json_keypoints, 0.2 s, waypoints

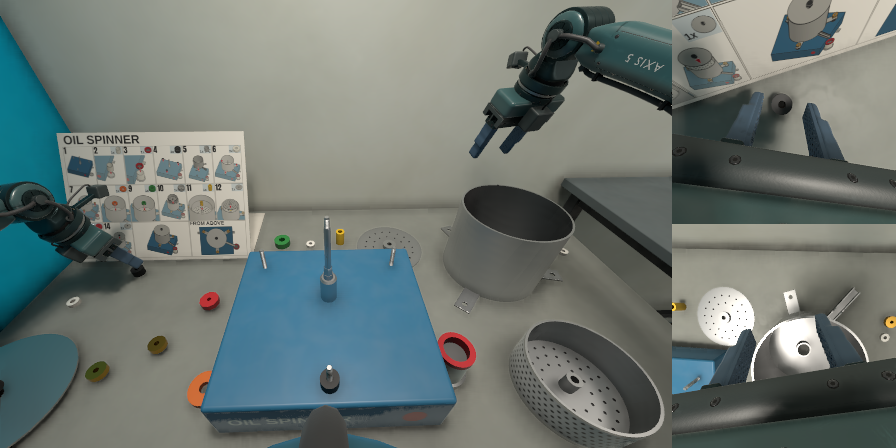R 638 -339 261, 33 8 -94, 25 -97 1, 65. L 558 442 53, 33 -19 -92, -51 -86 0, 44. Base. Head -2 38. Camera 116 -3 483, 79 -3 -62, -3 -100 0
{"right": {"points": [597.9, -348.7, 373.9, 627.1, -298.0, 260.8, 648.6, -380.3, 261.5]}, "left": {"points": [518.7, 465.5, 163.7, 542.0, 414.9, 52.7, 574.5, 469.9, 52.8]}, "base": [0.0, 0.0, 0.000], "head": [-0.034, 0.665]}

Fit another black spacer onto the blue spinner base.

{"right": {"points": [597.9, -348.6, 373.7, 627.1, -297.9, 260.6, 648.6, -380.3, 261.2]}, "left": {"points": [518.7, 465.0, 155.7, 542.0, 414.4, 44.7, 574.5, 469.3, 44.8]}, "head": [-0.033, 0.665]}
